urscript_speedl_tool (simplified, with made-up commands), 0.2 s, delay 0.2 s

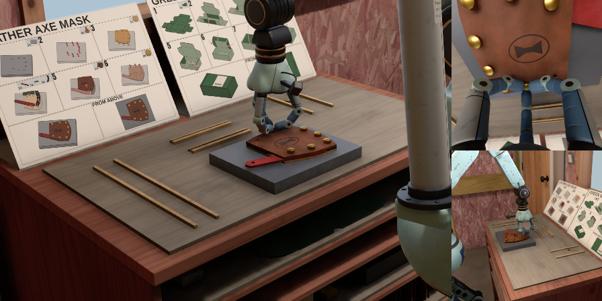R 69 579 1421, 0 100 0, -100 0 1, 9, tips 0 -13 132, 10 6 132, -11 6 133. Base. Camera 630, -2 40 92, 100 4 0

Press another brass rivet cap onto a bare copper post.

speedl(in_tool([0.000, 0.001, 0.019, 0.00, 0.00, 0.00]), a=5)
rq_move(255)
set_thumb([0.000, 0.000, 0.000])
set_index([0.000, 0.000, 0.000])
set_middle([0.008, 0.007, -0.003])
set_base([0.000, 0.000, 0.00])
